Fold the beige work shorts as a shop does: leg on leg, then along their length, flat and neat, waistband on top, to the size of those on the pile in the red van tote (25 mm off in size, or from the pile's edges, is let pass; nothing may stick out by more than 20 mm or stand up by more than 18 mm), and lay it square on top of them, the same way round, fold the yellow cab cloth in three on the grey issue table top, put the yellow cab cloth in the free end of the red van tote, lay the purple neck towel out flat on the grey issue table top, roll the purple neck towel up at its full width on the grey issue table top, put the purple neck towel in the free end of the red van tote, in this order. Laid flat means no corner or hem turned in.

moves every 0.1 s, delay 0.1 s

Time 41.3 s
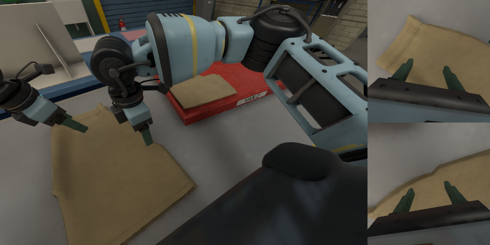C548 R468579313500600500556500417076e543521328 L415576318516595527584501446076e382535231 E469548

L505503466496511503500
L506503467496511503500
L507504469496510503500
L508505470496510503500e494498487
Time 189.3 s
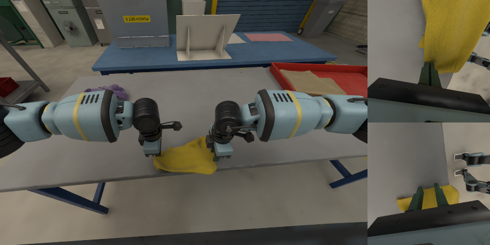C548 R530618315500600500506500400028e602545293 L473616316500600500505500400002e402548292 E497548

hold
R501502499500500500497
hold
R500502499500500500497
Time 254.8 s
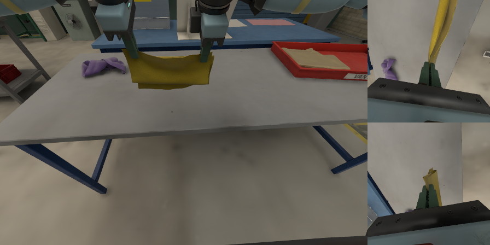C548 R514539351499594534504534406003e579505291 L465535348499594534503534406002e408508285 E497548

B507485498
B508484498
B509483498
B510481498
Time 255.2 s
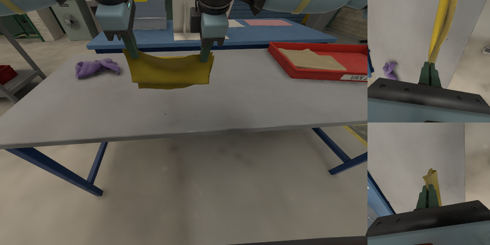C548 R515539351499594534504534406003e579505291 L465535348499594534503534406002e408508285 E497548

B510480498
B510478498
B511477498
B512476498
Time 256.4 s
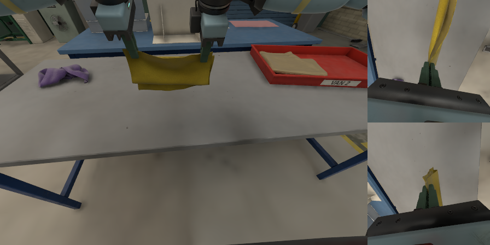C548 R514539351499594534504534406003e578505291 L465535348499594534503534406002e408508285 E497548

B517467497
B517465496
B517464496
B518464496
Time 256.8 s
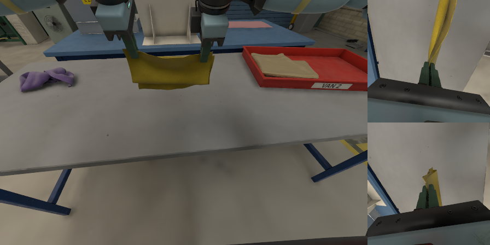C548 R515539351499594534504534406003e579505291 L465535348499594534503534406002e408508285 E497548

B518464496
B519463496
B519462496
B519461496
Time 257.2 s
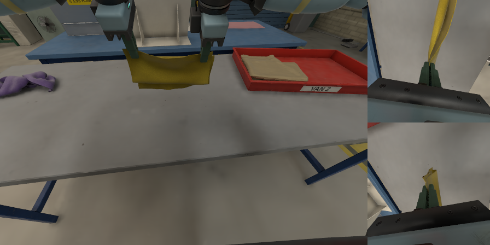C548 R515539351499594534504534406003e579505291 L465535348499594534503534406002e408508285 E497548

B519460496
B520460496
B520460496
B520460496
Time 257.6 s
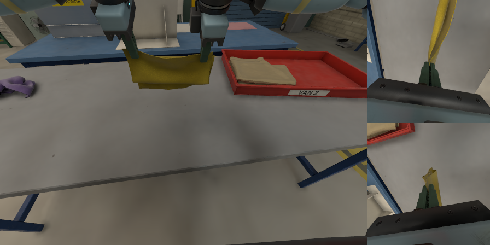C548 R514539351499594534504534406003e578505291 L465535348499594534503534406002e408508285 E497548

B520459496
B520459496
B521458496
B521458495
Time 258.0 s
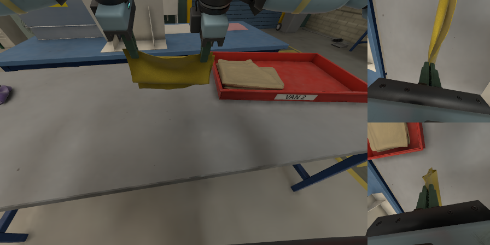C548 R514539351499594534504534406003e579505291 L465535348499594534503534406002e408508285 E497548

B521458495
B521458496
B521458496
B520458496
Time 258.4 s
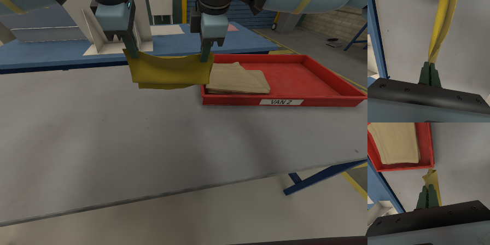C548 R514539351499594534504534406003e578505291 L465535348499594534503534406002e408508285 E497548

B520458495
B521458496
B521458496
B521459496
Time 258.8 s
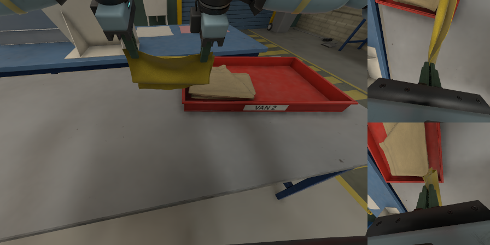C548 R514539351499594534504534406003e578505291 L465535348499594534503534406002e408508285 E497548

B520459495
B520459495
B520460496
B520460496
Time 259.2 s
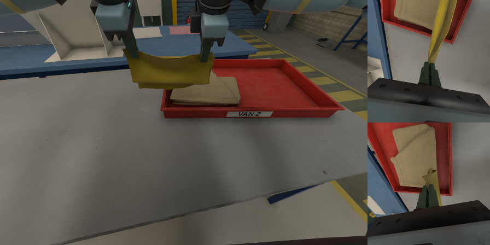C548 R514539351499594534504534406003e579505291 L465535348499594534503534406002e408508285 E497548

B519460496
B519461496
B519462496
B519462496
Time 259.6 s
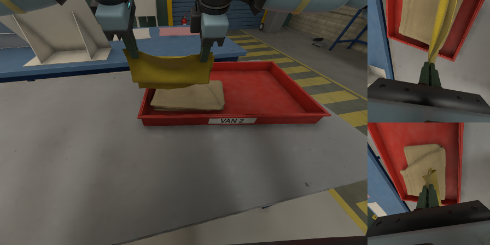C548 R514539351499594534504534406003e578505291 L465535348499594534503534406002e408508285 E497548

B519462496
B518463496
B518464496
B517465497
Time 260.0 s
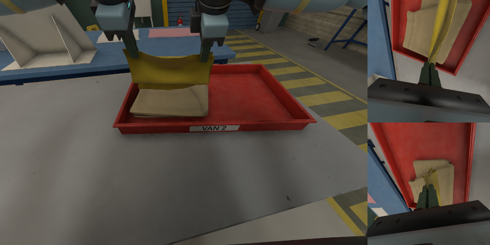C548 R514539351498594534504534406003e578505291 L465535348499594534503534406002e408508285 E497548

B517466497
B516467497
B516468496
B516469497
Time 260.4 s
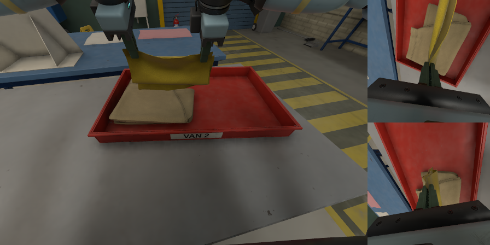C548 R514539351499594534504534406003e578505291 L465535348499594534503534406002e408508285 E497548

B515470497
B515470497
B514472497
B513473497
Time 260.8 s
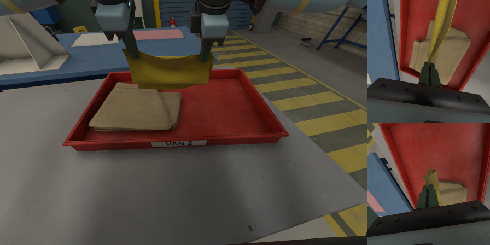C548 R514539351499594534504534406003e579505291 L465535348499594534503534406002e408508285 E497548

B513474497
B512475497
B512476498
B511478498
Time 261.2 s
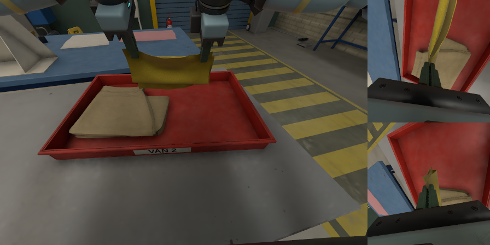C548 R514539351499594534504534406003e578505291 L465535348499594534503534406002e408508285 E497548

B511479498
B510480498
B509481498
B508483498
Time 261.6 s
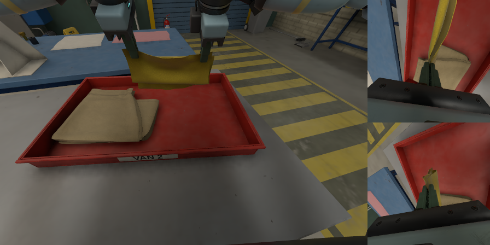C548 R514539351499594534504534406003e579505291 L465535348499594534503534406002e408508285 E497548

B508485498
B507486499
B506487499
B506488499
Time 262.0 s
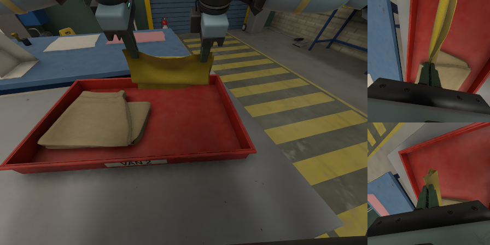C548 R514539351499594534504534406003e579505291 L465535348499594534503534406002e408508285 E497548

B505490499
B504491499
B504493499
B503494499
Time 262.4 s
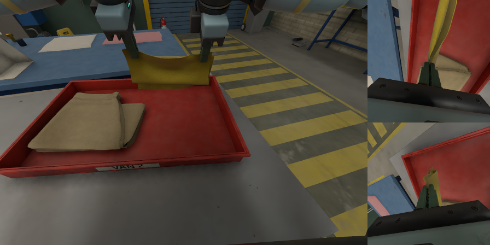C548 R514539351499594534504534406003e578505291 L465535348499594534503534406002e408508284 E497548

B502496499
B501497500
hold
hold
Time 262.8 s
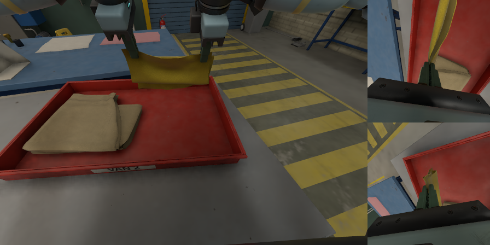C548 R514539351498594534504534406003e578505291 L465535348499594534503534406002e408508285 E497548

hold
hold
hold
hold
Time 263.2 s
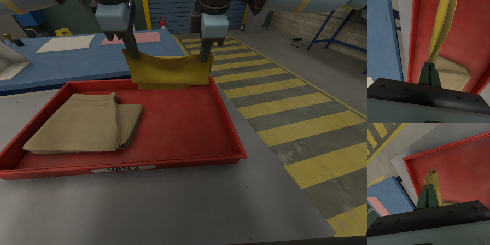C548 R514539351499594534504534406003e579505291 L465535348499594534503534406002e408508285 E497548

hold
R501500507501500500500 L501500506501500500500
R502500514502500500500 L502500513502500500500
R502501518503500500500 L503501518503500500500
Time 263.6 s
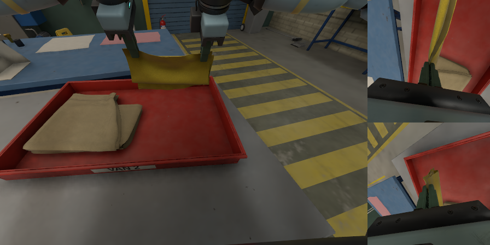C548 R515539353499594535504535406003e578505291 L465535349499594535504535407002e409508285 E497548

R502502520503500500500 L503502520503500501500
R503503523504500500500 L503503522504500501500
R503504525504500500500 L504504523505500500500
R503506525505499501500 L503506524505499500500
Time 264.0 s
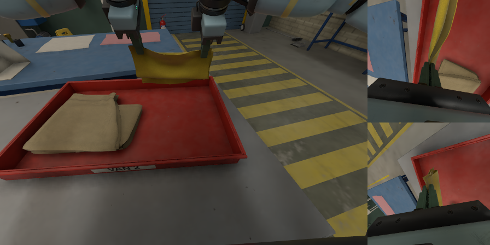C548 R516540362499592539504539408003e576506292 L467536358498592540503540408002e414509287 E497548

R502507525505499501500 L503508524505499500500
R503508525505500500500 L503510524505500500500
R502510525506500500500 L503511524506500501500e510505504
R501511524506499500500 L501513523506500501500
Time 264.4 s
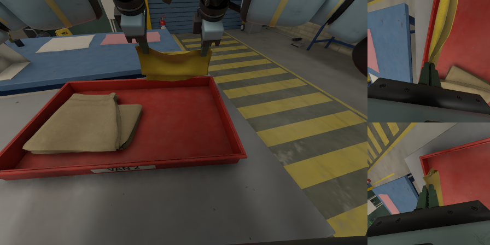C548 R517543372498589546504546411003e573510294 L468540369498589546504546411002e419512289 E497548

R500513522506499501500 L501513521506500500500
R500515521505500501500 L500517520505500500500
R499520520504500500500 L500521518505500500500
R499526517504500500500 L499527516504500500500
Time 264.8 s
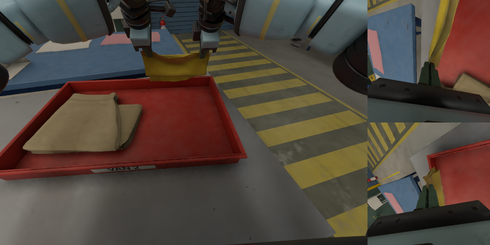C548 R518549382497585552504552415003e571514296 L468547378497585553504553415002e422516291 E497548

R498531513504500500500 L499531512503500500500
R499533505503500501500 L500533504502500500500e493513501
R500533496 L501533494502500500500
R502529486501500500500 L501529485
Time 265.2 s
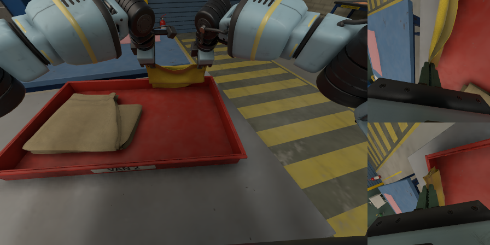C548 R517563386497583556504556417003e570521298 L468560381497583556504556418002e421522293 E497548

R502525480501500500500 L501525480501500500500
R501521477 L501521478
R502519476501500500500e519501497 L501519477501500500500
R502517478502500500500e517499496 L501517479501500500500
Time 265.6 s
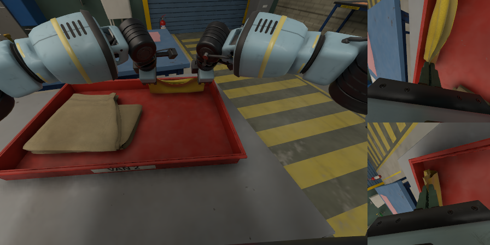C548 R518573378497582558504558418003e578525297 L469571373497581558504558419002e413527292 E497548

R502515481502500501500 L501517482501500500500
R501514483 L501515485502500500500
R501513485501500500500 L501513486
R501511487502500500500 L501511488501500500500
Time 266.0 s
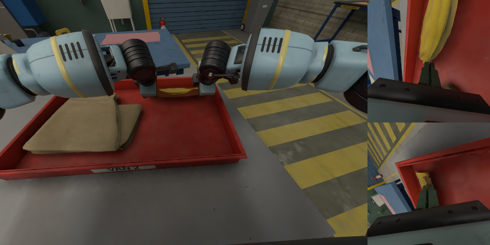C548 R518579370497580560504560420003e584525296 L469577365497580560504560420002e408529290 E497548

R500508490 L501509490
R500504494 L500505495
L500502498
L500501500
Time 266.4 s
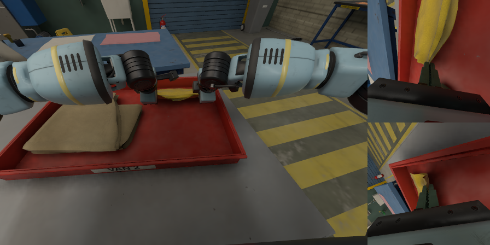C548 R518582366497579561504561421003e587526296 L469580362496579561504561421002e406531290 E497548

hold
L500500500501500500500
hold
R500501499501500500500 L500501499
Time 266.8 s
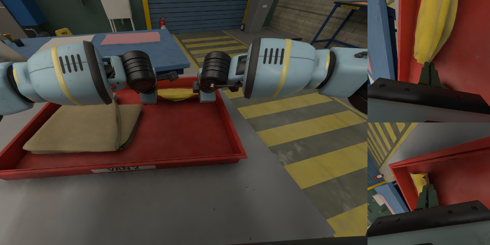C548 R518582366497579561504561421003e587526295 L469581362496579561504561421002e406531290 E497548

R500504496502500500500 L500504496501500500500
R501506492503500500500 L500508492503500500500e495501498
R501507488503500500500 L500510488504500500500
R501508486504500500500 L501510486505501500500
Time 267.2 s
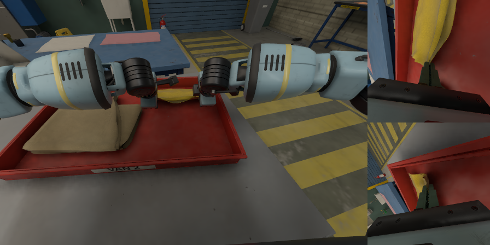C548 R519584364497577564504564423003e588527295 L469583360496577564505564423002e405532289 E497548

R501508486505500500500 L502510485505501500500
R501506488505500501500 L501509486505500500500
R501504489504500501500 L501506487504500501500
R501503492503500500500 L501504490
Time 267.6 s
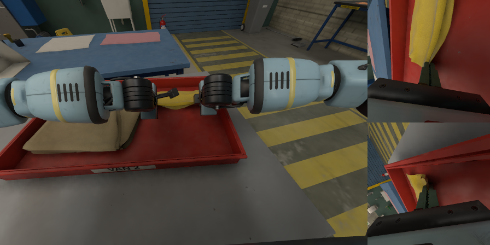C548 R519587358496573569503569428003e591528294 L470587353497572569504569428002e402534288 E497548

L501502495501500500500
hold
hold
hold
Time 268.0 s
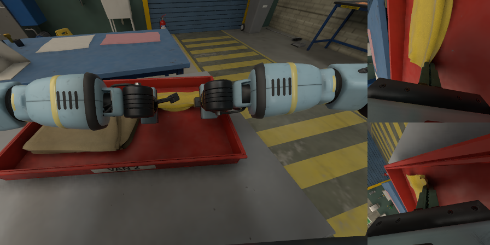C548 R519587357497571570504570429003e592529294 L470587352496571570504570429002e401535288 E497548

R499497502500500500515 L499497503500500500516
R499494504 L499494505
R500495504
R500498500 L501498499
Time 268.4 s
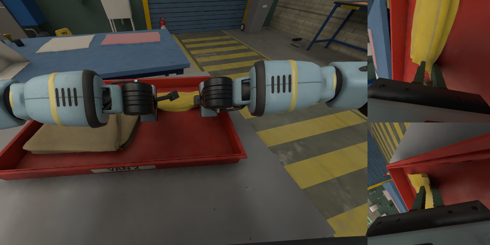C548 R519586358497571570504570429018e592529294 L470586353496571570504570429018e401534288 E497548

R501499490e504495498 L501499491
R502496480 L501496483e497494498
R502489474 L501489477
R501482473 L501481475499500500500
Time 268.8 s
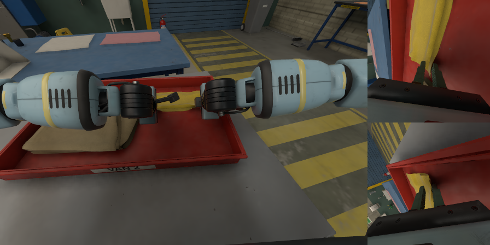C548 R519584352496571570504570429018e593527293 L470584348497571570504570429018e400533287 E497548

R501476472495500500500 L501476476494499500500
R501473475490500499500 L501474480490499500500
R500482484492500499500 L501482488492500500500
R500494494 L500493496
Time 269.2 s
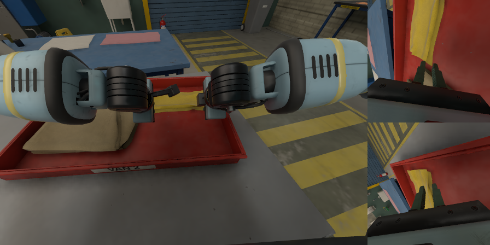C548 R519574341496577564504564423018e596521291 L470574339496577564504564423018e398527286 E497548

R500500500499500500500
hold
hold
R499500505497500500540 L501500505498500500540
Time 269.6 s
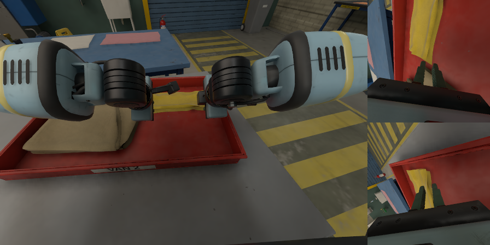C548 R520574341497578563504563422018e596519290 L470574338496578563504563422018e398526286 E497548

R499500511494500499540 L501500511494500499540
R499500516492500499540 L501500515491500499540
R498500518490500499540 L500500517490500499540
R499500520488500499539 L500501518489500500535e513496506
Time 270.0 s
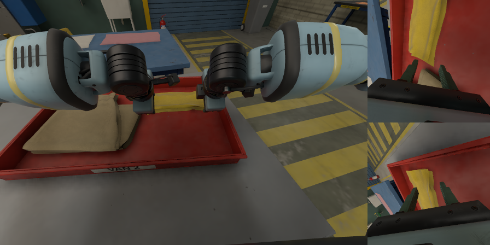C548 R519574346497583555505555417062e594519291 L471574343497584555504555417061e400526287 E497548

R499500521487500499500 L500501520487499499500
R499501521487500499500 L501500520486500499500
R499502521486500499500 L501501519486500499500
R499501521486501499500 L500501519486500499500
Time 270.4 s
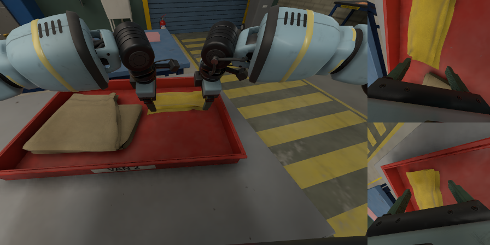C548 R519574354498593538505538407094e587521294 L471574351498593537505537407088e407525289 E497548

R500501520486501499500 L500502518486500500500
R500506519486500499500 L500506518487500500500
R500510519487500499500 L501511516487499499500
R501515514489500499500 L500515512488499499500
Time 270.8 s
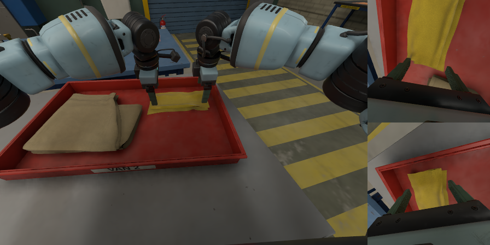C548 R519576363499599516505516402094e575524298 L471576359499599517505517402088e418528293 E497548

R501517508491500499500 L500516507491500500500
R501519503495500499500 L500519502495500500500
R500519501 L500519501
R500512501 L499513501
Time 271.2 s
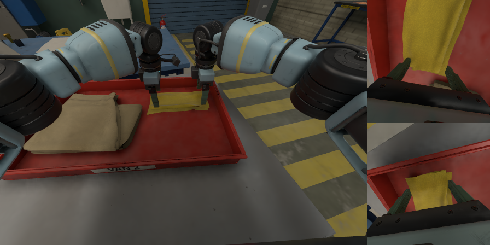C548 R519584365500600505506505400094e564530300 L472584361500600505505505400088e429532295 E497548

R500505500
R500500500500500500500
R501500500
hold
